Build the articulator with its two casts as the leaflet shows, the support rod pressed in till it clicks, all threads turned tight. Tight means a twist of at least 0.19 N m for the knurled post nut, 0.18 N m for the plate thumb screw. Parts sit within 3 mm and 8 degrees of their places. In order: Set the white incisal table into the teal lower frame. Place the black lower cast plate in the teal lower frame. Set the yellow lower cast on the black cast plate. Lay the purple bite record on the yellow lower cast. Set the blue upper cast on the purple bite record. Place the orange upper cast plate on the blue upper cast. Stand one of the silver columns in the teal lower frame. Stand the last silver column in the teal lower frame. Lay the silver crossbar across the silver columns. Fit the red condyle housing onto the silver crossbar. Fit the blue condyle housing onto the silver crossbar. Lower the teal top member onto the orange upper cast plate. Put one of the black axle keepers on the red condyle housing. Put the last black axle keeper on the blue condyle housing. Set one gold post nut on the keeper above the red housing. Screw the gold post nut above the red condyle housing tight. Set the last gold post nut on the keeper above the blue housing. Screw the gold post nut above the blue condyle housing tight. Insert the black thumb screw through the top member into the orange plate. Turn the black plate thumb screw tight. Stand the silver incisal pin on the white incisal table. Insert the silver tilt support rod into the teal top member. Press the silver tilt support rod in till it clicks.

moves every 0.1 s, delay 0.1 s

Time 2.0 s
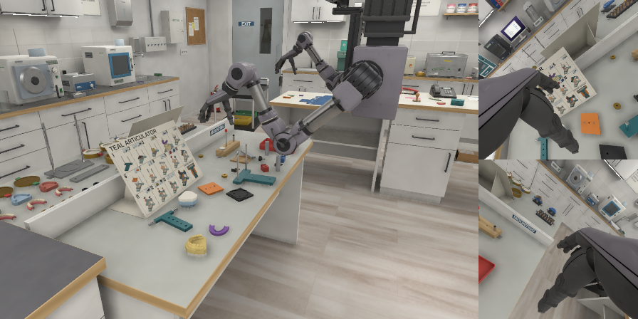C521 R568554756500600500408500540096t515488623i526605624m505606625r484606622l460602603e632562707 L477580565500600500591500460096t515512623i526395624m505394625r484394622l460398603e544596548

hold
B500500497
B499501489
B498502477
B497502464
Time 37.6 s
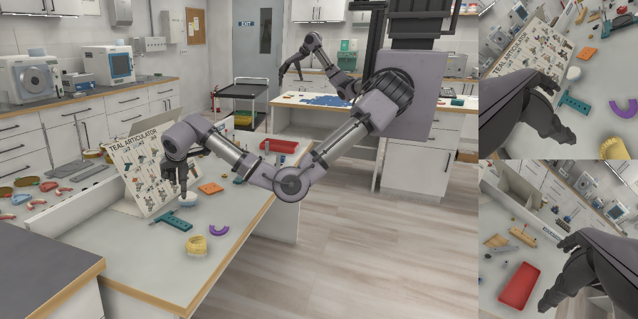C521 R567554694500600500409500542096t515488623i526605624m505606625r484606622l460602603e630562644 L454615475499600499532499405088t515504625i525402625m505401625r489460566l473462559e535592438

L534546462501514499500i500499500
L530547466500513499500
L521542476500510500500
L512536487
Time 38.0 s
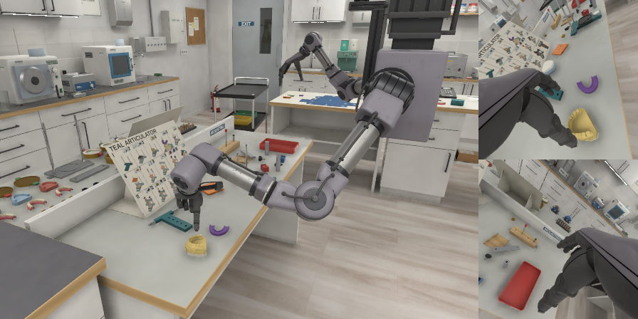C521 R567554694500600500409500542096t515488623i526605624m505606625r484606622l460602603e630562644 L466634462500600500515500401090t515506625i525401625m505401625r489460567l473462559e546594423

L506528494500502500500
L501515500
L500506501
hold
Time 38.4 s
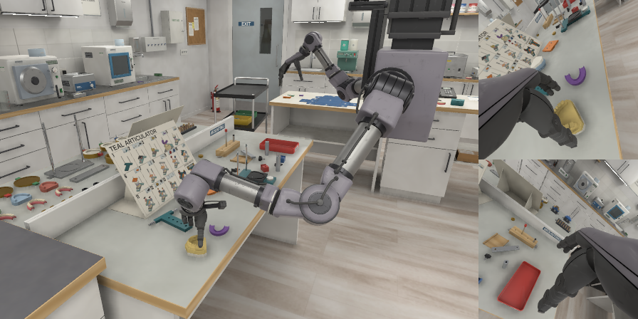C521 R567554694500600500409500542096t515488623i526605624m505606625r484606622l460602603e630562644 L468642461500600500513500401090t515506625i525401625m505401625r489460567l473462559e547596424

hold
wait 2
L500511500
L500523500
L501527501
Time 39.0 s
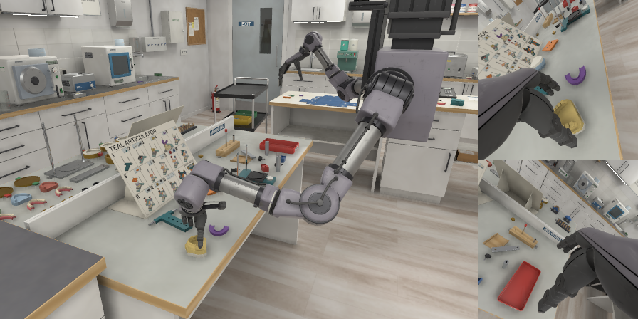C521 R567554693500600500409500542096t515488623i526605624m505606625r484606622l460602603e630562644 L468645460500600500513500401090t515506625i525401625m505401625r489460567l473462559e548597426

L500522501500499500500
L499512500
L500505500500500500500
hold
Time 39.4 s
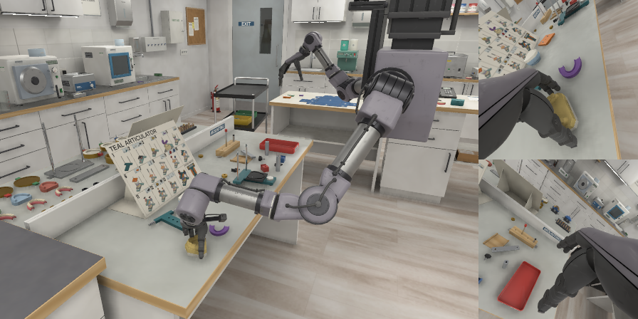C521 R567554694500600500409500542096t515488623i526605624m505606625r484606622l460602603e630562644 L468653461500600500514500401090t515506625i525401625m505401625r489460567l473462559e548599428

hold
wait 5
Lt500498500i500504500m500504500
Lt500494500i499507500m500508500
Lt500491500i499510500m500510500
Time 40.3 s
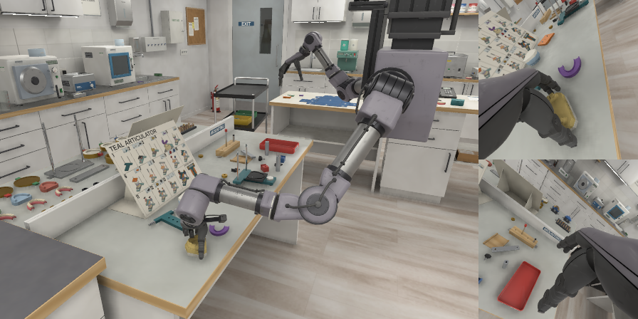C521 R567554694500600500409500542096t515488623i526605624m505606625r484606622l460602603e630562644 L468653461500600500514500401084t515504625i525405625m505404625r489460567l473462559e548599428

Lt500490500i499510500m500511500
Lt500490499i499510500m500505500
Lt500491499i500505500m500505500
Lt500497500i500501500m500502500r500500499
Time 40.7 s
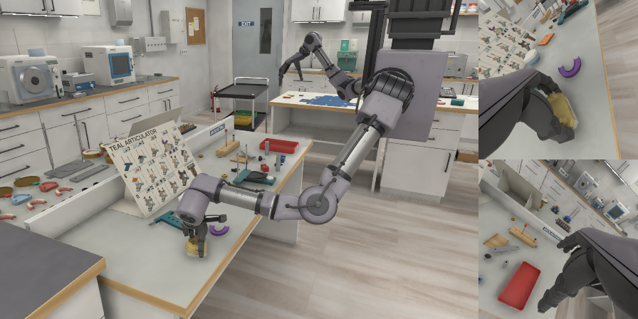C521 R567554694500600500409500542096t515488623i526605624m505606625r484606622l460602603e630562644 L468653461500600500514500401069t515496624i524413625m505412625r489460567l473462559e548599428

Lt501489501i500505500m500506500r500500497l500500498
Lt501481500i499509500m500509499
Lt501480500i499510500m500509499r500500497l500500497
Lt501479499i499512500m500512499r500500497
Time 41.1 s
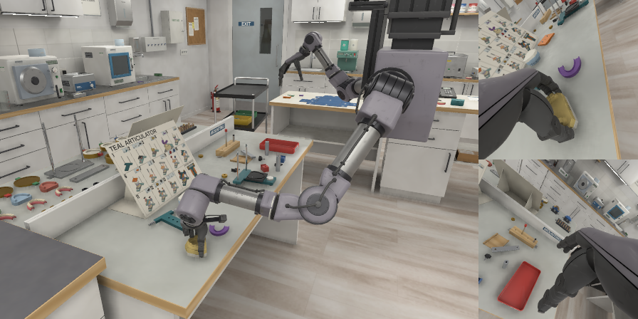C521 R567554694500600500409500542096t515488623i526605624m505606625r484606622l460602603e630562644 L468653461500600500514500401067t515495625i524413625m505413625r489460564l473462557e548599428

Lr500500497l500500498
Lm500512498r500500497l500500498
Lm500511498r500500497l500500498
hold
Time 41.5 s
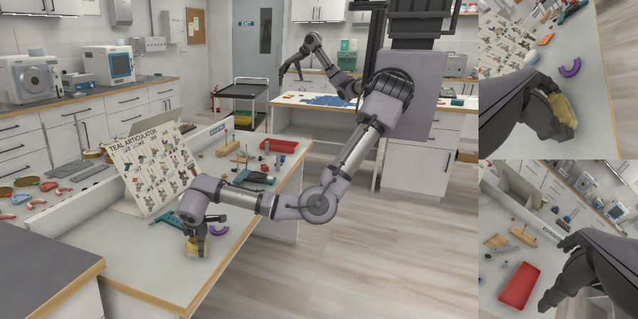C521 R567554694500600500409500542096t515488623i526605624m505606625r484606622l460602603e630562644 L468653461500600500514500401067t515495625i524414626m505414625r489460560l473462554e548599428

L501494500i499510499r500499497l500499498
L501485500
L500474500
L499464500t501478499r500499499l500499498
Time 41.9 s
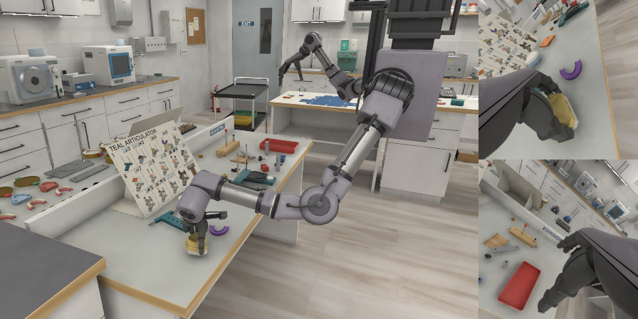C521 R567554694500600500409500542096t515488623i526605624m505606625r484606622l460602603e630562644 L468647461500600500514500401067t515495625i524414625m505414625r488459557l473461553e548598426

L499463500
L500469500
L500481500r500498499l500499500
L500490500
